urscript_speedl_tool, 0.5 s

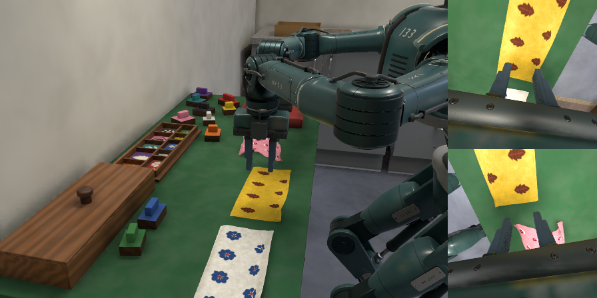R 115 396 1004, 0 100 -1, -98 1 21, 36. L 79 395 828, 1 100 0, 98 -1 -21, 36. Base. Camera 490, 0 40 92, 100 0 0

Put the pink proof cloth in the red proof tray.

speedl(in_tool([0.000, 0.000, 0.000, 0.00, 0.00, 0.00]), a=5) # right
rq_move(172) # right
speedl(in_tool([0.000, 0.000, 0.000, 0.00, 0.00, 0.00]), a=5) # left
rq_move(171) # left
set_base([-0.002, -0.128, 0.001])
